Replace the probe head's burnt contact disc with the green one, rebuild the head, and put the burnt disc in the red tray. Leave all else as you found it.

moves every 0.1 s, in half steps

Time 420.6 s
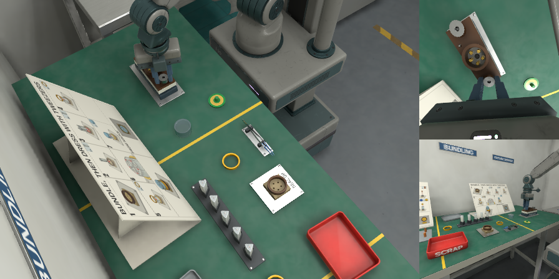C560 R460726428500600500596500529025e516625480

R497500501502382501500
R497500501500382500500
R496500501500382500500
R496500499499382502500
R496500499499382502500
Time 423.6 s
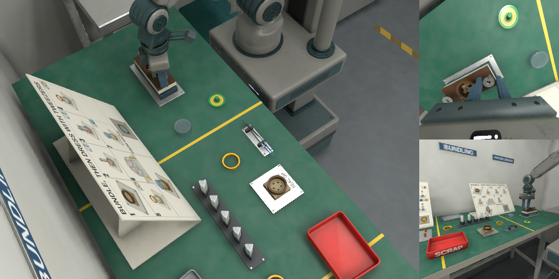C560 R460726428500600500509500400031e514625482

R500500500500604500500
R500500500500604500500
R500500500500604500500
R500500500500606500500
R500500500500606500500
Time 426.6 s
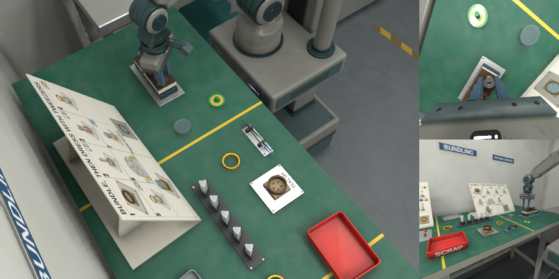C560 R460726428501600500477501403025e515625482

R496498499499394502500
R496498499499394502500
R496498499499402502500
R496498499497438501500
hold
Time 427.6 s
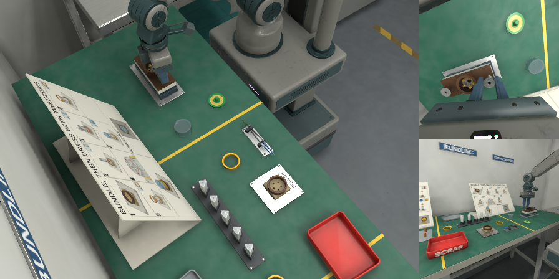C560 R460722428500600500527500404025e515624483

R499484477500598500500
R501490465502604501500
R502496454500604500500
R504508449500604500500
R503522451500604500500
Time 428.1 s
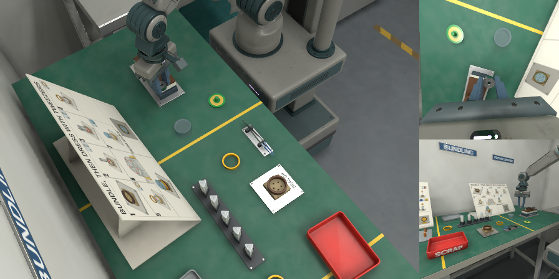C560 R461722417500600500436500423025e512625478

R502536461500604500500
R502548473498606499500
R501548485497606501500
R502544494500604500500
R501536498500604500500
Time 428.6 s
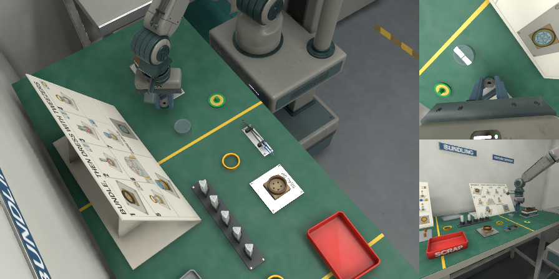C560 R461734411500600500401500511025e507628470

R500528500500606500500
R500522500500606500500
R500520500500598500500
R500516500500564500500
R502508501500530500500
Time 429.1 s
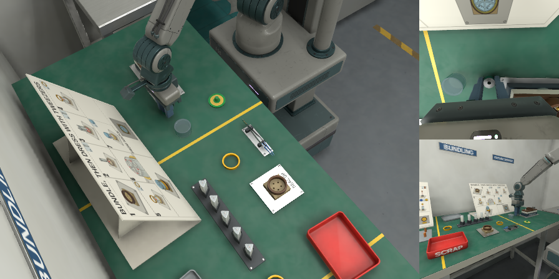C560 R461740411500600500437500578025e507630466

R499502502
hold
R500500500500500500500
hold
R500500500500500500510
R500500500500500500507
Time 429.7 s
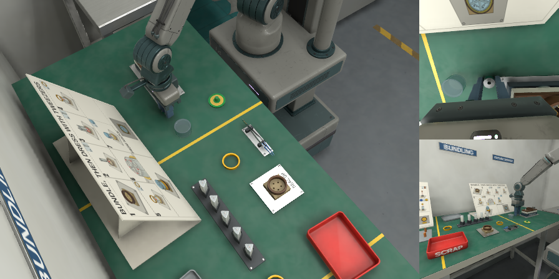C560 R461740411500600500439500579035e507630465

hold
hold
R500498500500504500500
R500486500500526500500
R500472500500554500500
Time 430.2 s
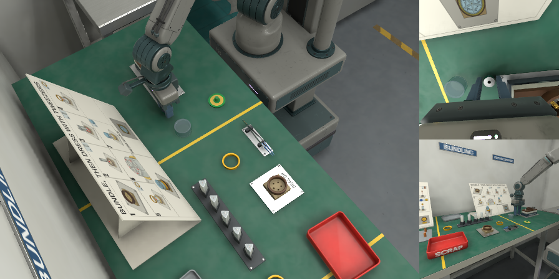C560 R461738411500600500451500587032e507629466

R498456506500580500500
R493446515500596500500
R484442535500604500500
R476444553500606500500
R468458572500606500500
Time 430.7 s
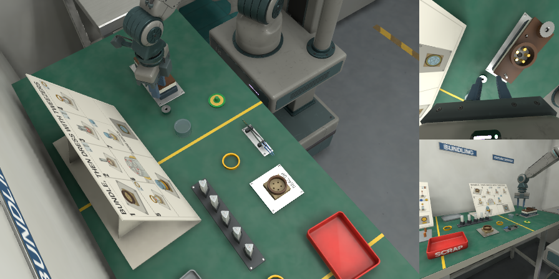C560 R457723420500600500539500592032e513626473

R465476581500604500500
R463490587500604500500
R465496588500606500500
R464500585502606501500
R465502581502604501500
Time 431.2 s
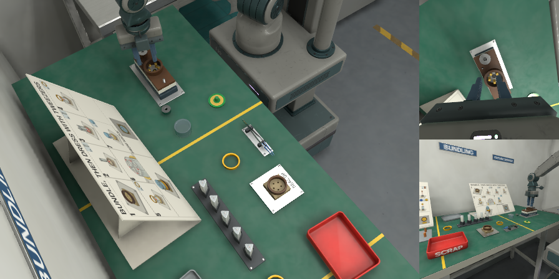C560 R447721443500600500598500517032e516624482

R472508567499604502500
R480514550499606502500
R489520528502606501500
R497522510502598501500
R500518500500564500500
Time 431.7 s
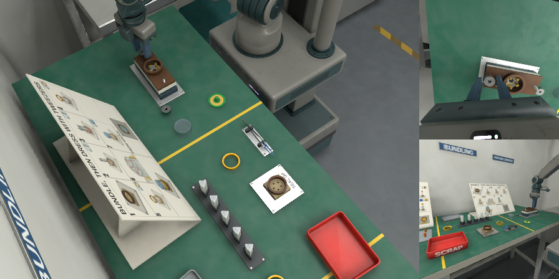C560 R444726452500600500572500431032e514624482

R501510498500530500500
R500504500
hold
hold
hold
R499500497500500500488
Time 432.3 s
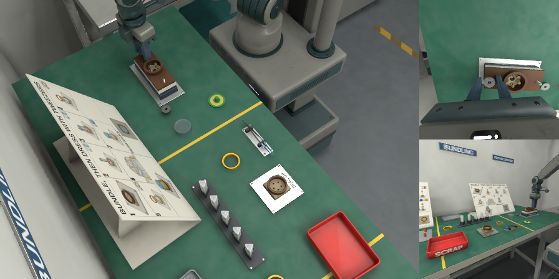C560 R444727452500600500567500426031e514625481

hold
hold
hold
R498500499499492502494
R498500499499452502500
R498500499500408500500
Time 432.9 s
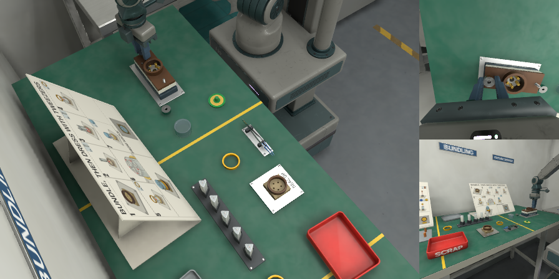C560 R444727452500600500577500437025e514625482

R500500500501386498500
R498500499500382500500
R498500499500384500500
R498500499500384500500
R498500499500382500500
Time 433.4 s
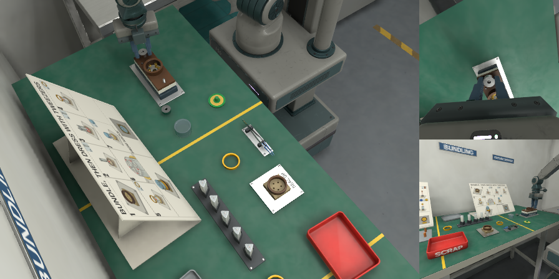C560 R444727452500600500592500538024e514625482

R498500499500382500500
R498500499500384500500
R496500499502384501500
R496500499502384501500
R496500499500384500500
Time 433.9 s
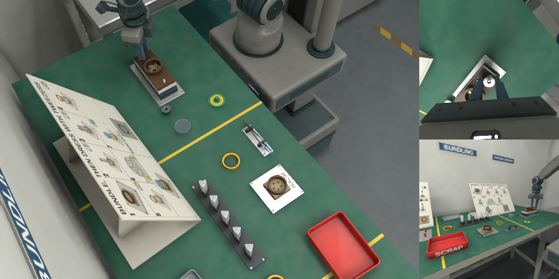C560 R444727452500600500508500600024e513625483

R496500499500382500500
R496500499502382501500
R496500499502384501500
R497500497500384500500
R497500497500382500500
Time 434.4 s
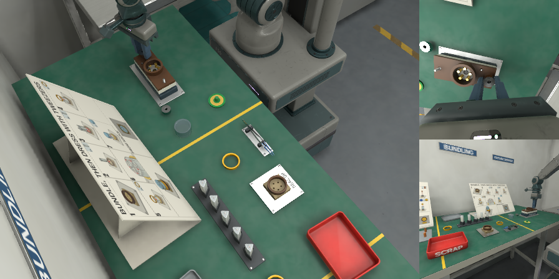C560 R444727452500600500415500553024e513625484

R497500497500382500500
R497500497500384500500
R497500497500384500500
R499500497500382500500
R499500497500382500500
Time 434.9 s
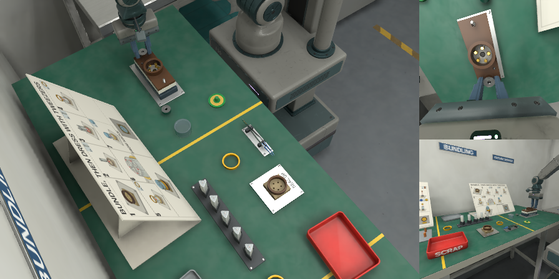C560 R444727452500600501414500448024e513625484

R499500497500384500500
R499500497500384500500
R499500497500382500500
R499500497500390500500
R501500498501432498500
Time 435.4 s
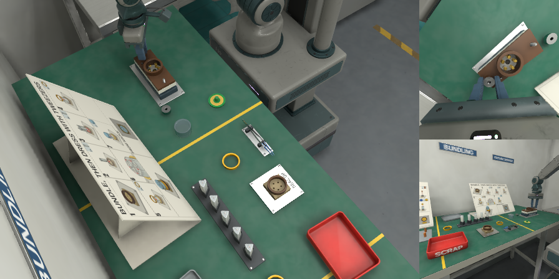C560 R444727452499600500504500400024e513625485

R501500498501476498500
R501500498500496500500
hold
hold
R501500498500504500510
R501500498500516500507
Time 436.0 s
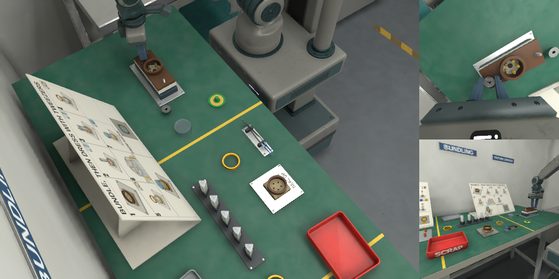C560 R444726452500600500515500401030e512625485

R500500500500554500500
R499500502500594500500
R500500500500614500500
R500500500500616500500
R500500500499616502500
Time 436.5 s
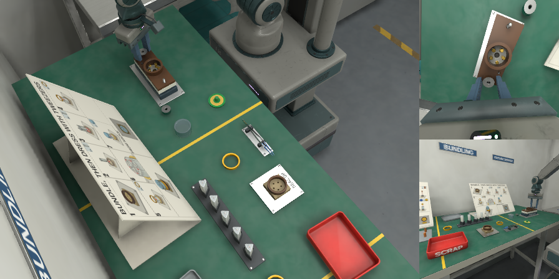C560 R444727452500600500438500422031e512625484

R500500500499616502500
R500500500500616500500
R500500500500616500500
R500500500500616500500
R500500500500616500500
